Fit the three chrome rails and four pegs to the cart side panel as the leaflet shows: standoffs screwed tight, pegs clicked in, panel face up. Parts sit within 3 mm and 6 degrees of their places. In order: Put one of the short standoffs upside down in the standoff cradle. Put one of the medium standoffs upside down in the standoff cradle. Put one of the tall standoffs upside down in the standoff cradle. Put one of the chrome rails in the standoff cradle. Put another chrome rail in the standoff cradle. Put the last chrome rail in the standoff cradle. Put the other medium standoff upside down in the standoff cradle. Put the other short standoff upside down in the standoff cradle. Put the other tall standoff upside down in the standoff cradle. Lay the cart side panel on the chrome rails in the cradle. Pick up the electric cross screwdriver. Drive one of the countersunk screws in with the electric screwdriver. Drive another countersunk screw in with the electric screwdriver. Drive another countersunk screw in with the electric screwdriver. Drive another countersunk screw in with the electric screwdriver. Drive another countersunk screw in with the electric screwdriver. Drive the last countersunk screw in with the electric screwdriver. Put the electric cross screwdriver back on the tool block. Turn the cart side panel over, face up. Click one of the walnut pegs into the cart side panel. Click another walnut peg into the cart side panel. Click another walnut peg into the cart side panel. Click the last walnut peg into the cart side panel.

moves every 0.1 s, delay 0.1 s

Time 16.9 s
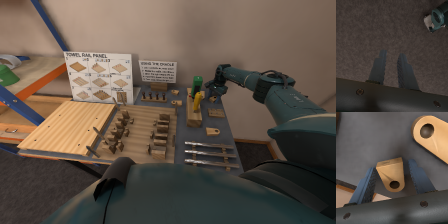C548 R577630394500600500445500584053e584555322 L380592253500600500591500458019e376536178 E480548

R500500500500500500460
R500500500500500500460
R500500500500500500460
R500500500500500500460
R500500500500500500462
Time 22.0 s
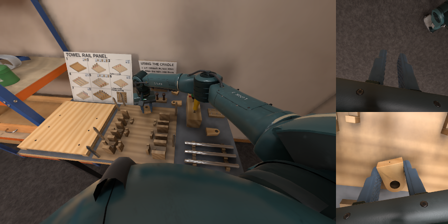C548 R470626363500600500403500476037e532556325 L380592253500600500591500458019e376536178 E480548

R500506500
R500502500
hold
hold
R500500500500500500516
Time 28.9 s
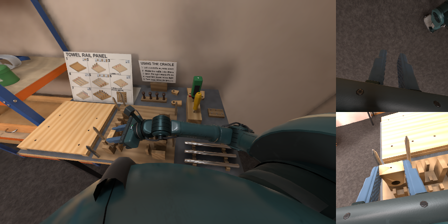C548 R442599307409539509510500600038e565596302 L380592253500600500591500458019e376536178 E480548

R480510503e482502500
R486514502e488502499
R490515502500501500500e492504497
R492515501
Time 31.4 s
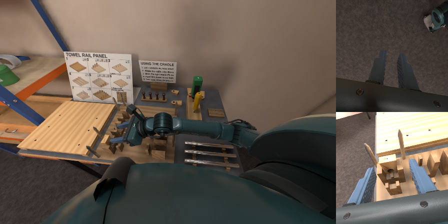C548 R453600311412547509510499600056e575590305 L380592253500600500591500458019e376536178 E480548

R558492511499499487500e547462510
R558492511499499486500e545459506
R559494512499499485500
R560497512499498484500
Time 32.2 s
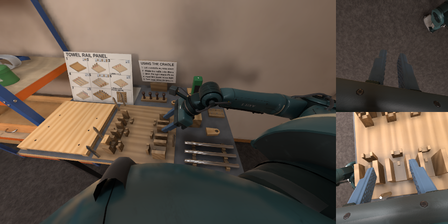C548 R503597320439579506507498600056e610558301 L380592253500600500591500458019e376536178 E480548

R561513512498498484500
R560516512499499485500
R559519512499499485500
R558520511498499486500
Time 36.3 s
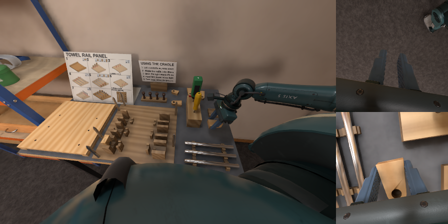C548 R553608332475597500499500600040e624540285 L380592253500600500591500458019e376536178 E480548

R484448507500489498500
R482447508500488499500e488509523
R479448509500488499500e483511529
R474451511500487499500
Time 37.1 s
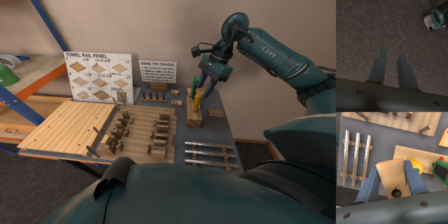C548 R530569341480597491461501592040e600547313 L380592253500600500591500458019e376536178 E480548

R448491521501485499500e453478533
R447499521501485500500e453482527
R449507521500485501500e452491522
R451519520500485501500e450502518
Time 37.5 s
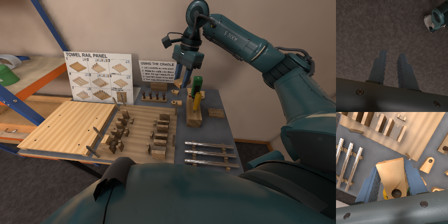C548 R508567349483598486442501581040e580540325 L380592253500600500591500458019e376536178 E480548

R454528519500485501500
R459538516500485501500
R466546513500486501500
R474552511500487501500
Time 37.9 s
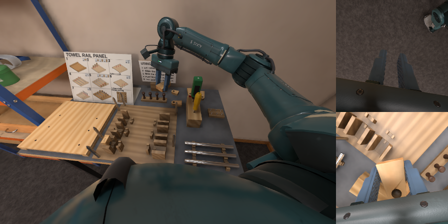C548 R490582356486597482425502566040e561545329 L380592253500600500591500458019e376536178 E480548

R479555509499487501500
R483557507499488502500
R484557506500489502500
R487554506500490501500
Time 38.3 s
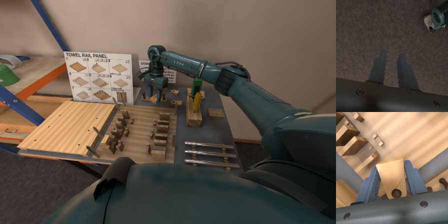C548 R482604359488597478415501552040e550554328 L380592253500600500591500458019e376536178 E480548

R489549504500492501500
R493541503500495501500
R496532502500497501500
R497526502
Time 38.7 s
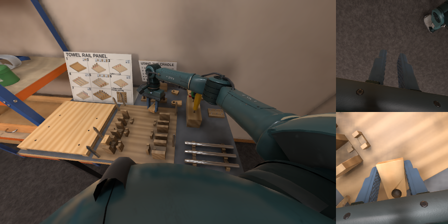C548 R478621361489597477410501544040e541560326 L380592253500600500591500458019e376536178 E480548

R499524501
R500515500
hold
hold
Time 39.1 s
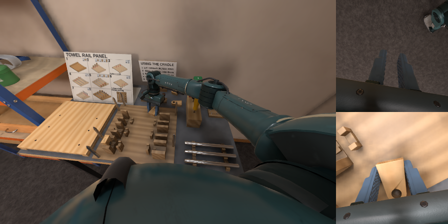C548 R478627361489597477410501544040e539563325 L380592253500600500591500458019e376536178 E480548

R500500500
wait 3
R500500500500500500516
hold
hold
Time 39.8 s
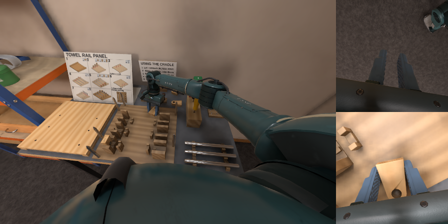C548 R478627361489597477410501544049e539563325 L380592253500600500591500458019e376536178 E480548

hold
hold
R500495501
R500490501
R500486501
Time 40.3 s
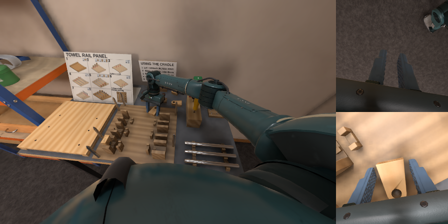C548 R478626361489597477410500544056e540562325 L380592253500600500591500458019e376536178 E480548

R501486501501500499504
R501488501511500494500
R501491501524500488500
R499493499532500485500
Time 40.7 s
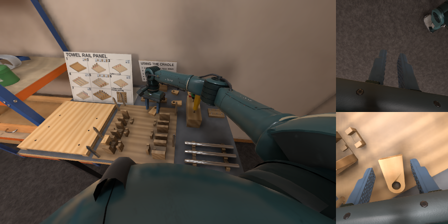C548 R478621362495599488410501544060e543558326 L380592253500600500591500458019e376536178 E480548

R500492500534500485500
R499492500534500484500
R499491499533500484500
R497496496525500489500
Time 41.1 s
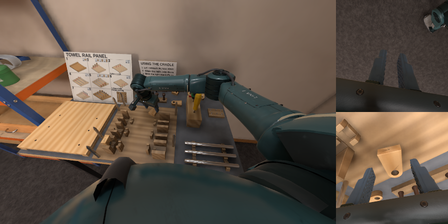C548 R478618362518591537410500544060e539554327 L380592253500600500591500458019e376536178 E480548

R497503494513500495500
R498505495504500498500
hold
hold
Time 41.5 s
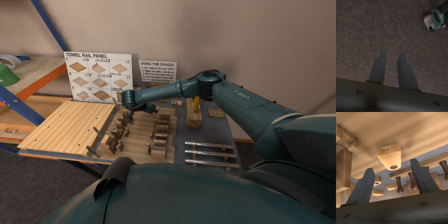C548 R477618360525581552410499544060e536554326 L380592253500600500591500458019e376536178 E480548

hold
R501510501
R502519502
R502522502
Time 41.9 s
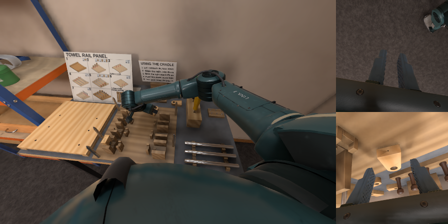C548 R477621360525582552410499544060e535556326 L380592253500600500591500458019e376536178 E480548

R501518502
R501511500
R500504500500500500500
R500500500
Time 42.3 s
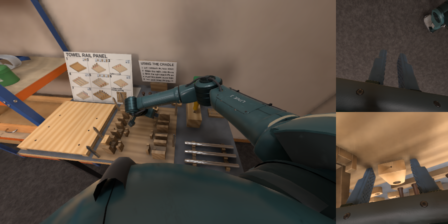C548 R478627361525582552410499544060e535559325 L380592253500600500591500458019e376536178 E480548

hold
R500500500500500500460
R500500500500500500460
R500500500500500500460
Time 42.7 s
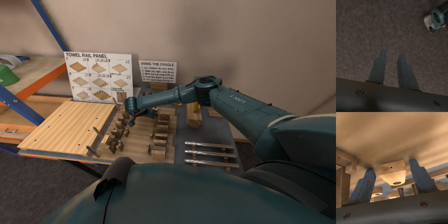C548 R478627361525582552410500545049e535559325 L380592253500600500591500458019e376536178 E480548

R500500500500500500460
R500500500500500500460
R500500500500500500490
R500500500500500500490
R500500500500500500490
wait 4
R499487498
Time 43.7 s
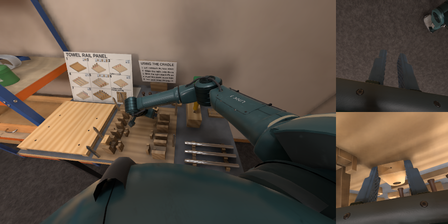C548 R478627361526582552410500545041e535559325 L380592253500600500591500458019e376536178 E480548

R497475496500501502500
R492471490500505513500
R488475484499510526500e529500505
R485478481497513534500
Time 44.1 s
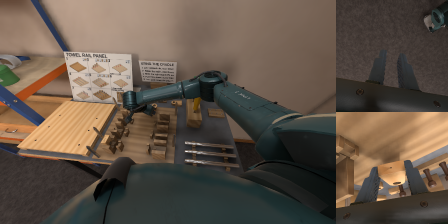C548 R475616356513585550415483551041e541556327 L380593253500600500591500458019e376536178 E480548

R484481480495514537500
R483484480492515537500
R484485480489515536500
R484486480486515536500
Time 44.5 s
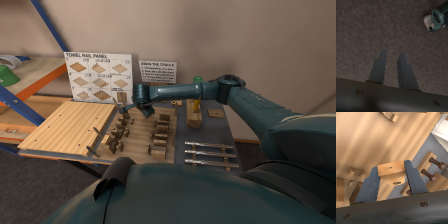C548 R468609348476587542447452570041e556562326 L380593253500600500591500458019e376536178 E480548

R485485480483514535500
R485484480480513533500
R485483479478512532500
R484483478476511531500
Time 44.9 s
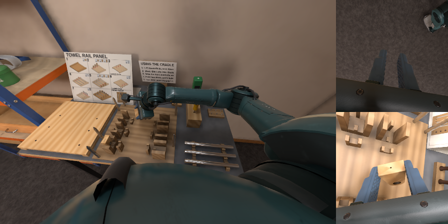C548 R461603339441576527487458590041e568571321 L380593253500600500591500458019e376536178 E480548

R484482477474510530500
R483482475473508527500
R482485474475505523500
R484496480484502514500
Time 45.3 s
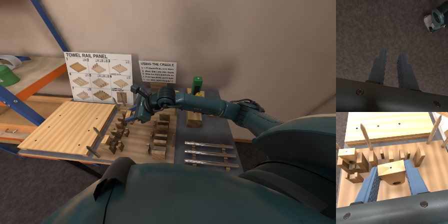C548 R454596329417555510509495599041e573580314 L380593253500600500591500458019e376536178 E480548

R488506487494501506500
R493508494
hold
hold
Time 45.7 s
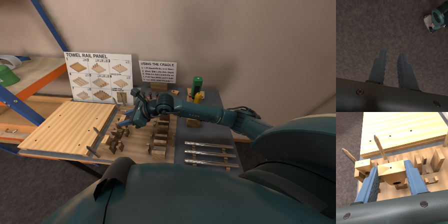C548 R451598325414551508510500600041e571584312 L380593253500600500591500458019e376536178 E480548

hold
R490502502
R481504503
R475505504
R476506504
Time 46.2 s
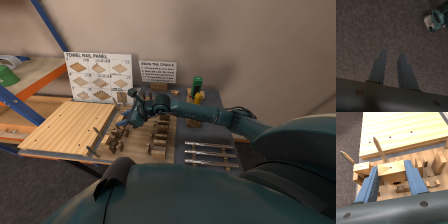C548 R446599326414551508510500600041e565585313 L380593253500600500591500458019e376536178 E480548

R481509503e481501503
R487513503500501499500
R490514502
R492514500500500500500
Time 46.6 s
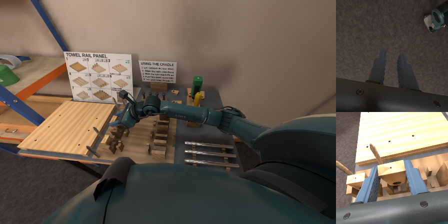C548 R438603328415552509510500599041e558586313 L380592253500600500591500458019e376536178 E480548

R496512500
R499510501
R499508500
R499508500
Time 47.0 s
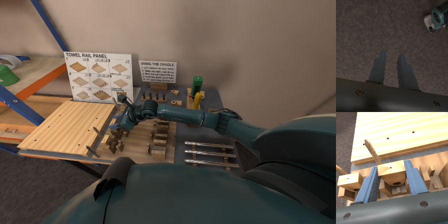C548 R436608328415552509510500599041e557588312 L380592253500600500591500458019e376536178 E480548

hold
hold
hold
R500500500500500500515
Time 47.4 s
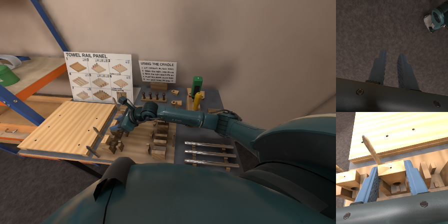C548 R436609328415552509510500599041e557588311 L380592253500600500591500458019e376536178 E480548

R500500500500500500510
hold
hold
R502496500
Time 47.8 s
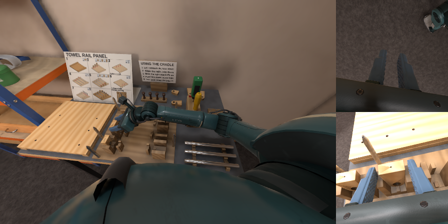C548 R436609328415552509510500599051e557588311 L380592253500600500591500458019e376536178 E480548

R507489499
R510483499
R511483500
R513482504499501499509
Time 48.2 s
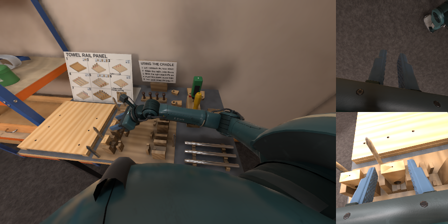C548 R439604328415552509510500599051e560586312 L380592253500600500591500458019e376536178 E480548

R519479511497503498500
R526473519494506496500
R534469524492508493500
R540468528490509492500
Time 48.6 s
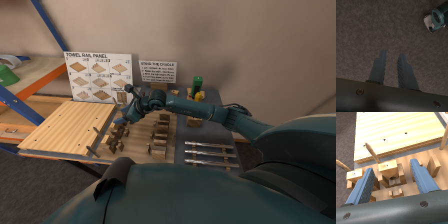C548 R449594333418556511517506598060e567579316 L380592253500600500591500458019e376536178 E480548

R543471531489511491500
R545476533489513491500
R547481535489514491500
R549487536489515490500e522474504
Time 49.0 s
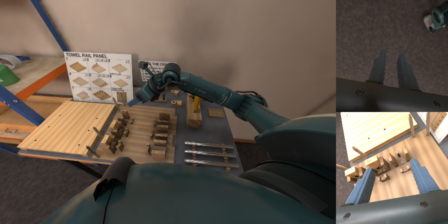C548 R467582346428568514534518592060e577569319 L380592253500600500591500458019e376536178 E480548

R551491536489516490500e520477502
R552496536489517490500e518483499
R552500536490518490500e514485499
R552502537491519489500e512486499
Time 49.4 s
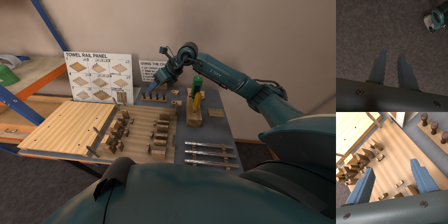C548 R489579361442579518558525577060e585561319 L380592253500600500591500458019e376536178 E480548

R552502537492519490500e510485500
R552503537492520490500
R553503536493520490500
R552505536494520490500
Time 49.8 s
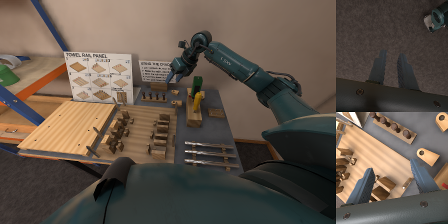C548 R511580377460589521581524554060e588555320 L380592253500600500591500458019e376536178 E480548

R552509536495520491500
R551515535497520491500
R550521534498520491500
R546528532498519492500
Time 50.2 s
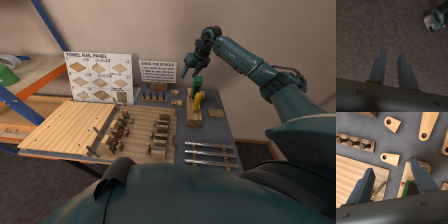C548 R533584392478595524595515527060e588553320 L380592253500600500591500458019e376536178 E480548

R542535529499518493500
R538541526500516493500
R535544524500515493500
R529542521501512494500
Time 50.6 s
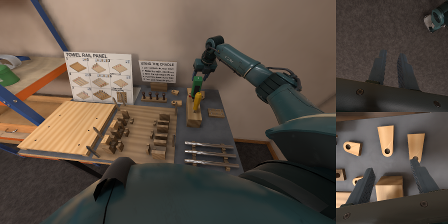C548 R551600404494597525600506501060e583555322 L380592253500600500591500458019e376536178 E480548

R521536516501509496500
R514530512501506497500
R507526508
R503519505
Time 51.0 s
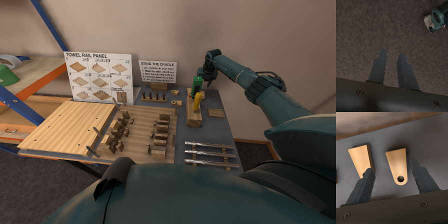C548 R560614410503597525599500488060e577558323 L380592253500600500591500458019e376536178 E480548

R501509502
hold
R499500500
hold
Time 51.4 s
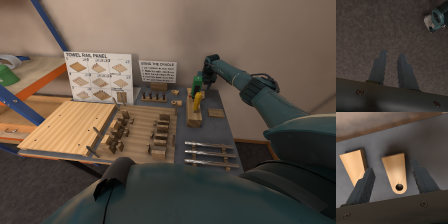C548 R560618411503597526599500489060e576559324 L380592253500600500591500458019e376536178 E480548

R500505500
R501513500
R502519500
R502521500500501500500
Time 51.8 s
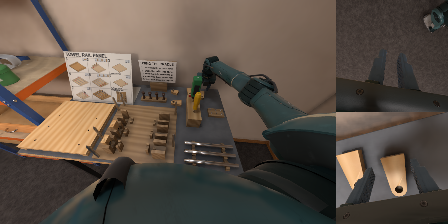C548 R561622411503597526599500489060e574560323 L380592253500600500591500458019e376536178 E480548

R501519501
R500517502
R500512502
hold
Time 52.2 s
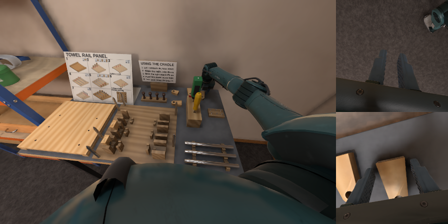C548 R561630411503597526599500488060e570562324 L380592253500600500591500458019e376536178 E480548

hold
hold
R501500500
R501500500500500500460
R500500500500500500460
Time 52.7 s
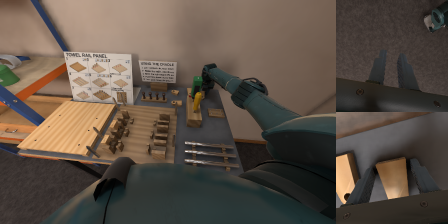C548 R561630411503597526599500488060e570562324 L380592253500600500591500458019e376536178 E480548

R500500500500500500460
R500500500500500500460
R500500500500500500490
R500500500500500500490
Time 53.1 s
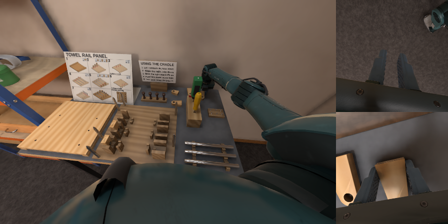C548 R561630411503597526599500488043e570562324 L380592253500600500591500458019e376536178 E480548

R500500500500500500490
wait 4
R499488498
R498476496
R496469495499497498500
R491469494498492495500
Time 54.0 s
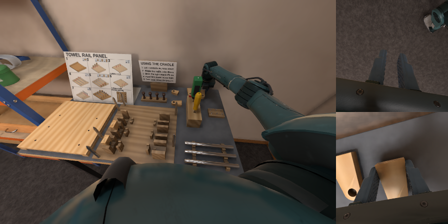C548 R561623410503597526599500488043e575560323 L380592253500600500591500458019e376536178 E480548

R486469492495483488500
R482470490493475481500
R477472491491470478500
R476475491490469477500
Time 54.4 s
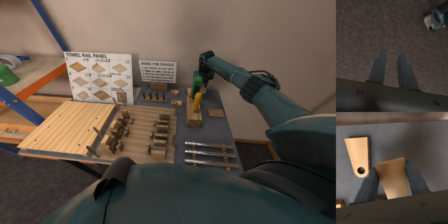C548 R554610407516596522596480517043e572554326 L380592253500600500591500458019e376536178 E480548

R476476491489469477500
R476476491488470477500
R476476492488470477500
R475476492488470477500
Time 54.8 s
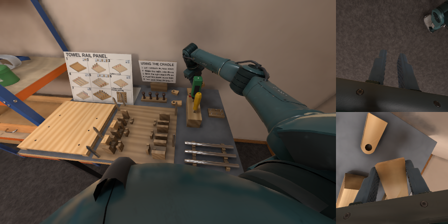C548 R544600403539590519567458561043e561549329 L380592253500600500591500458019e376536178 E480548

R472477491488470478500
R468477489487471479500
R461480485487471482500
R454486481487471485500
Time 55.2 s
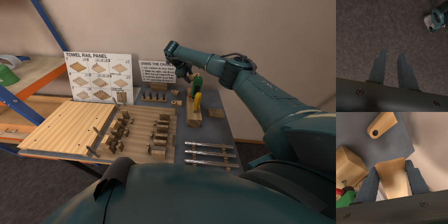C548 R531590399557578525519458588043e550544330 L380592253500600500591500458019e376536178 E480548

R451496476486474491500
R451507473485477497500
R452518471483479505500
R454527469480480512500e494516498
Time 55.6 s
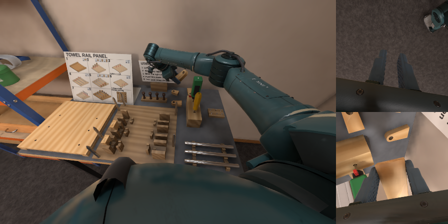C548 R511590388554578531480476595043e543544329 L380592253500600500591500458019e376536178 E480548

R457533468477481518500e502521497
R460536468476481522500e506520498
R462536469476481524500e508521497
R462535469477481526500
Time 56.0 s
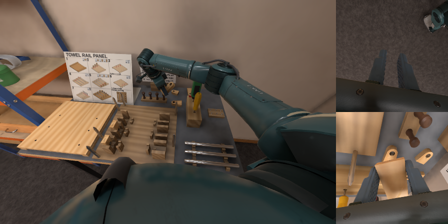C548 R493604375523596513456499590043e544553328 L380592253500600500591500458019e376536178 E480548

R464534471480483526500
R468533475484485525500
R477529481489489518500
R486525488493494511500
